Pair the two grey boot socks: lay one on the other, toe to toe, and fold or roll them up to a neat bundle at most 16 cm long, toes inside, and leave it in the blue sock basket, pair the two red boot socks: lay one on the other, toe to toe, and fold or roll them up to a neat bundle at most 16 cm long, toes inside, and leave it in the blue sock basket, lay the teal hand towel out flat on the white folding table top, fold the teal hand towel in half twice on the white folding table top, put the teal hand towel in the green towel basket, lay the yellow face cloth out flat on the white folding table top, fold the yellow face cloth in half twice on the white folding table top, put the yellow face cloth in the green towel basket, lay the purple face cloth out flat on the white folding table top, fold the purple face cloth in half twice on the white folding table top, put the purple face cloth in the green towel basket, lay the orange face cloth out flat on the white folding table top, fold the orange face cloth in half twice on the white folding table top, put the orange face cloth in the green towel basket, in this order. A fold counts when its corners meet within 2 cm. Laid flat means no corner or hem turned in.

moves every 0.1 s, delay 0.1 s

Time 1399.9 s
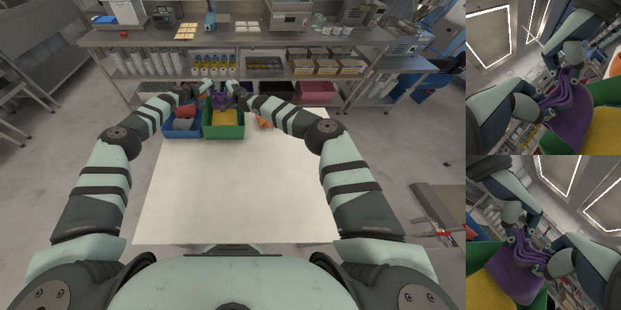C556 R490613414473579555480440577008t512522605i518543606m502542607r489539602e551574313 L474613417544579544456561434008t514477606i519456606m503457606r489461602e426578312 E500556

hold
hold
L501498496
hold
L500498497
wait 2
R501499497 L501499496499500500500
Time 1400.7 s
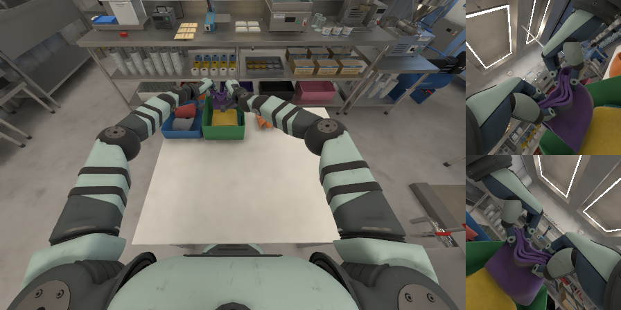C556 R490613414473579555480440577008t512522605i518543606m502542607r489539602e551573313 L474613417544579544456561434008t514477606i519456606m503457606r489461602e425578312 E500556

R501499495499500501500 L501499494
R501500493498499501500 L500500492498500501500
R501503492498499501500 L500502490497499501500
R502507492497499500500 L500506490496498501500
R502511492495498500500 L500511491495498501500
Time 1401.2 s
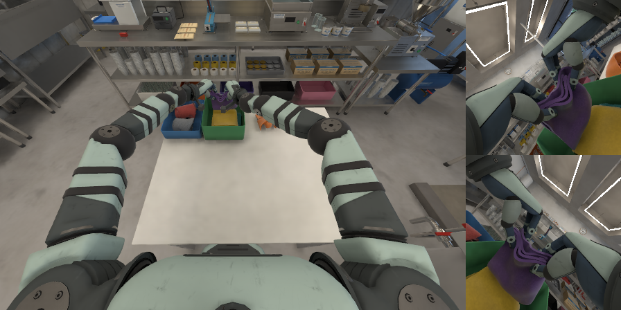C556 R491613412471580553480441578008t512522605i518543606m502542607r489539602e553573313 L474613414543580541456558432008t514477606i519456606m503457606r489461602e422576311 E500556

R502512492493497501500e501508499 L501512490493498501500
R502511492492497501500 L502510489492497501500
R502510491491497501500 L502508488492497501500
R502507490491497501500 L501508488492497501500
R502506490492498501500 L500507489492498501500
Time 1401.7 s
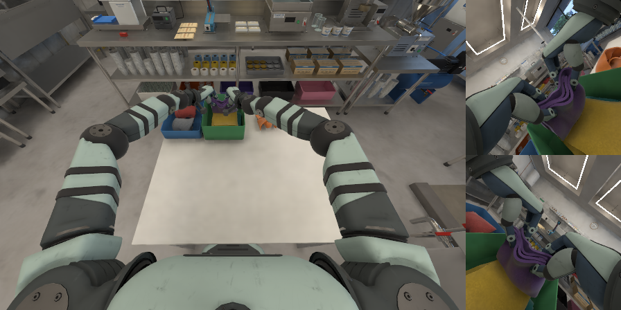C556 R491620408468585541476451584008t512521605i518543606m502542606r489538602e555574313 L475619409540585533459549423008t513477606i519457606m503457606r489461602e419574311 E500556

R501506491493498500500 L501506490493498501500
R501504493495498500500 L501504492495499501500
R501502496497499500500 L501502495496499501500
Rm501494497 L500500497
R500500498
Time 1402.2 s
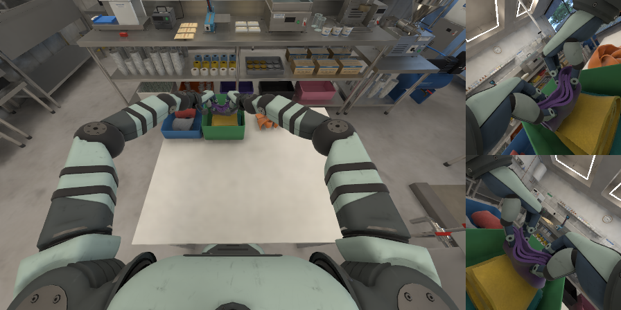C556 R491623405466589531474460588008t512521605i518542606m503542606r489538602e556574313 L475623406538589525461539417008t513478606i519457606m503457605r489461602e418572310 E500556

hold
L501499498
R501499498
R501500497499500500500 L501500497
R501501497497499500500e497500500 L501502496498499500500e502506501
R501503496495498501500e494503501 L500504495496498500500
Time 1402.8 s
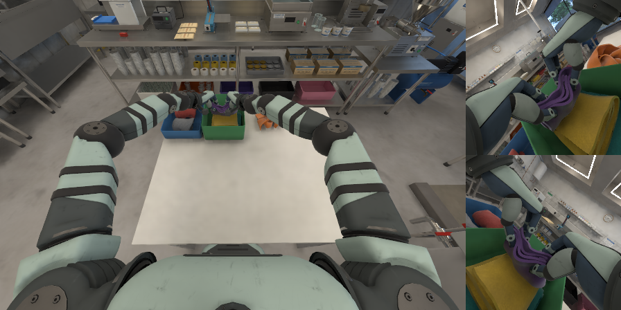C556 R491623404466589529474461588008t512521605i518542606m503542606r489538602e556574313 L475623405538590524461539416008t513478606i519457606m503457605r489461602e418572310 E500556

R501506495494498501500 L500506493495498500500
R501508493492498500500 L501507492493497500500t501481495m501505498
R501508493491497500500 L501509492492497500500
R502508493490497500500 L502509492491497500500
R502510494489498500500 L501510493489498501500
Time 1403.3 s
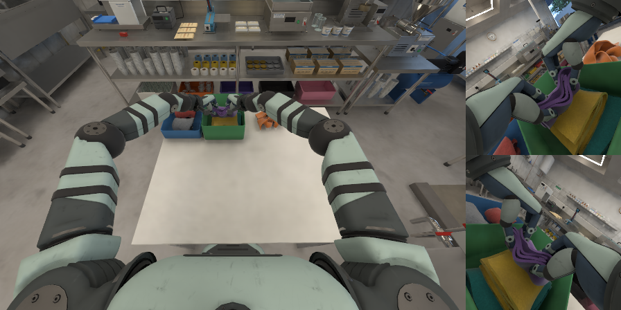C556 R491627402464592516470473591008t512521605i518542606m503541606r490538602e554574313 L475627402537592515465528411008t513478606i519457606m504458605r489461602e419573310 E500556

R501510495489499500500r500499500 L501509494488499501500
R502510495489499500500 L501509494489499500500
R502509495490499499500 L501509495490499500500
R501507495491500499500 L500509496491500500500
R500504496493500500500 L500505497493500500500
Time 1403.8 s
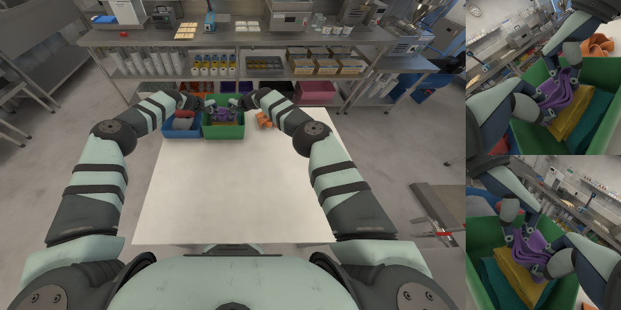C556 R492633399464593497468491594008t512521605i518542605m503541606r489538602e544575313 L475632399537593497467510406008t513478606i519458606m504458605r489461602e425573312 E500556

R500502496496500500500 L500503497496500501500
L501501497498500501500
hold
L501499497
hold
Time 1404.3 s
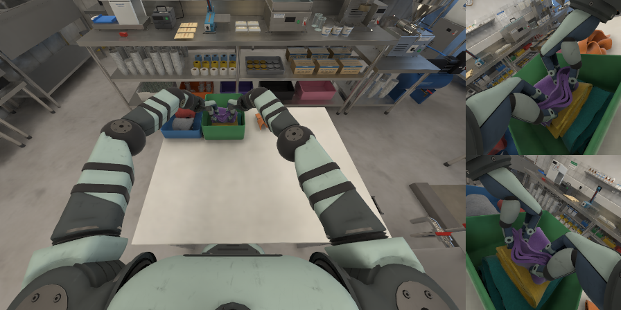C556 R491634399464593492468495595008t512521605i518542605m503541606r489538602e535578312 L475634399536593492467505406008t512479606i519458606m504458605r489461602e430573313 E500556

hold
hold
hold
R502499495t502517496i499494498m501497498r500502500 Lt501482495i499506497m500501499r500498500
R502499494t501506498i500507501m500510500r499510501 L500499497t500494498i499493501m499490501r499487502
R502498493499500500500t501494499i500522501m500521500r499526501 L500499496t500507499i500481502m499480501r498475502
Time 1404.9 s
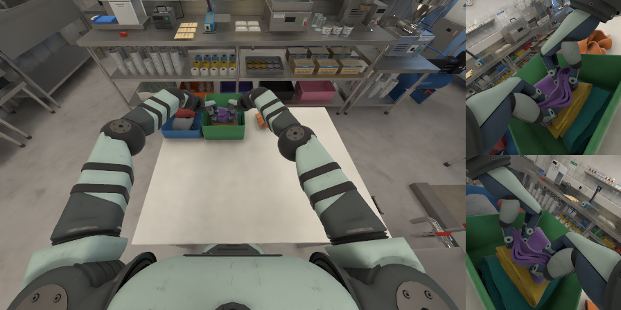C556 R492634399464593493468495595009t512521606i518542606m503542606r489539602e535577312 L475634399536593492467505406009t512479606i518458605m504457605r489460602e430573313 E500556

Rt501489499i500525500m500523500r499529501 L500499496499500500500t501511498i500474500m500478500r500476501
R502499494t501487500i499523498m501519499r501523499 Lt501513499i499475498m500484499r501485499
R502499494t500492500i499512498r502510499 L499499497t500508499i499485496m500490499r502490498
R502499494499500501500t500497500i499504499r501503499 Lt500503500i500494498r502492498
Rm500501500 L500498497r501495499
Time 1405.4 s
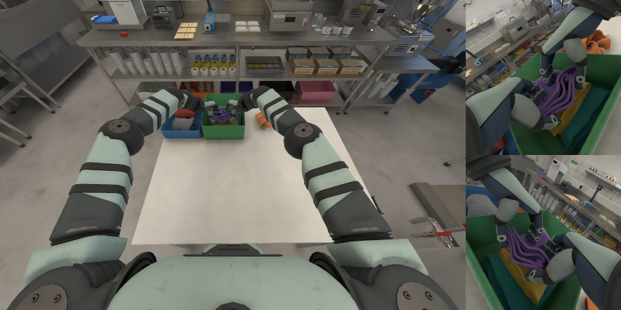C556 R492633398464593492468496595047t513509605i517570605m504568605r489569602e539576312 L475634398536593491467504406046t513490604i517431605m503433605r489434602e429573313 E500556

R501499495t500501500i500499500 L500498496499500500500r500498500
R501498494 Li500501500
R502498494499500500500 L500499496r500501501
L500498496499500500500
R501499495 Lr500501500
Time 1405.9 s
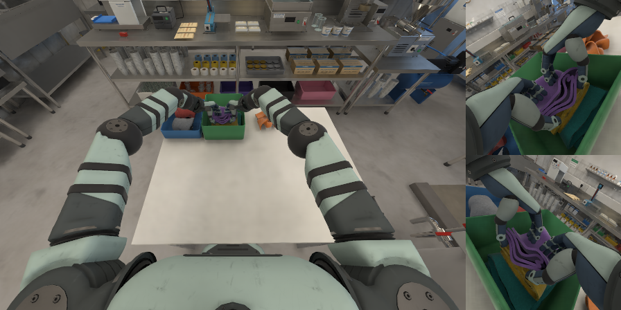C556 R492633397463592490468498595046t513510605i517569605m503569605r489569602e541575313 L475633397536593490467503406047t513490604i518431605m503432605r490430602e429572313 E500556

R501498495499500500500 L499499497499500500500
R502498495 L500499496
L500498496499500500500
R502498496499500500500 L500498496
R502498495 L500498496499500500500
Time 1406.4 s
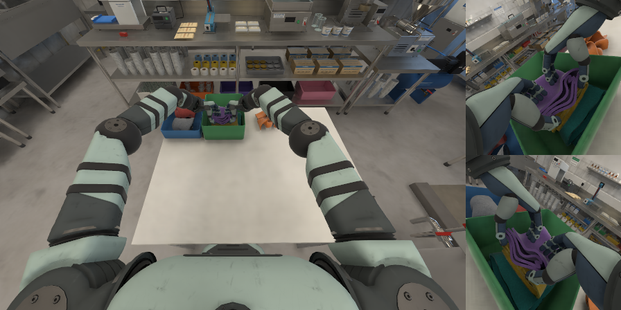C556 R492633396463592489468499595046t513510605i517569605m503569605r489569602e542575313 L474633396536592489467501406047t513490604i518431605m503432605r490431602e428572313 E500556

hold
R502499495499500500500 L500499496
hold
hold
L500499498
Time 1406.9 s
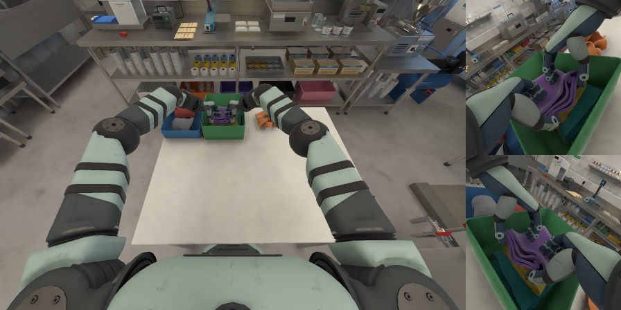C556 R493633395463592487468501595046t513510605i517569605m503569605r489569602e542574313 L474633396536592488467501406047t513490604i518431605m503432605r490431602e428571313 E500556

hold
hold
hold
R501499496
hold
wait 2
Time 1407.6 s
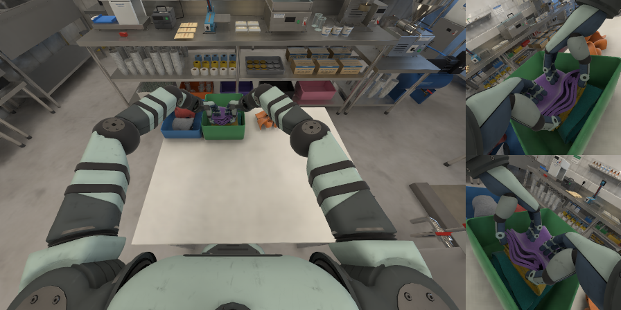C556 R493633395463592487468501595046t513510605i517569605m503569605r489569602e542574313 L474633396536592488467501406047t513490604i518431605m503432605r490431602e428571313 E500556

R501498495 L500498496499500501500
R501498494 L500497495
R502497494499500499500 L500497494499500500500
R501498494 L500497494499500500500
R500498494 L499497495499500500500
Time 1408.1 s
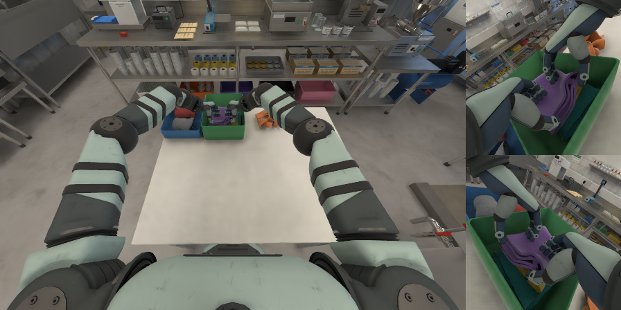C556 R493632394464592486468502595046t513510605i517569605m503569605r489569602e544573313 L474632394536592486467499406047t513490604i518431605m503432605r490431602e427571313 E500556

R501497495 L500497495499500500500
R502494496 L500494496
R502491497 L500491497
R501490497 L499489497
R501489497 L500489497
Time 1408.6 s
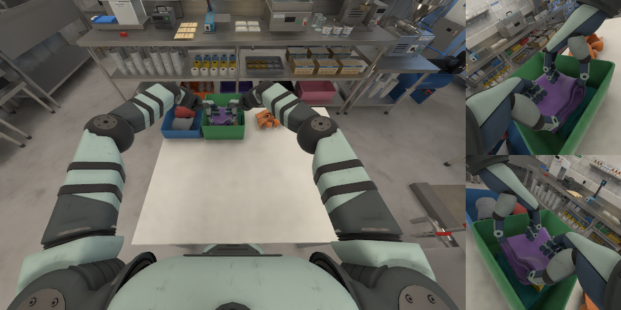C556 R493629393464592486468502595046t513510605i517569605m503569605r489569602e546572313 L474629393536592485467498406047t513490604i518431605m503432605r490431602e426569312 E500556

R501489497 L500489498
R502489497 L500489499
R503487498 L498487500
R505483500 L496483500
R505482500 L496481500
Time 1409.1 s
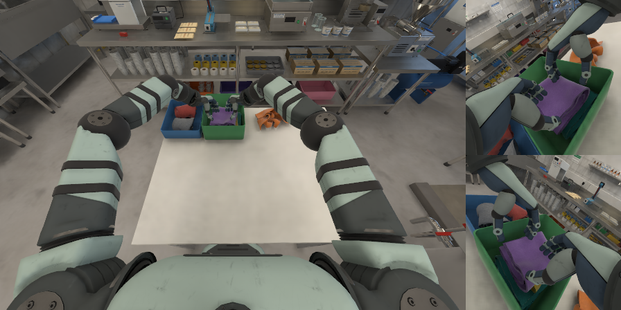C556 R494623393464592486468502595046t513510605i517569605m503569605r489569602e547568313 L473623394536592485467498406047t513490604i518431605m503432605r490431602e425565312 E500556

R505481500501500500500 L496482501501500500500
R506482500 L496481502
R506483500501500500500 L496483501501500501500
R503489499 L498489499
hold
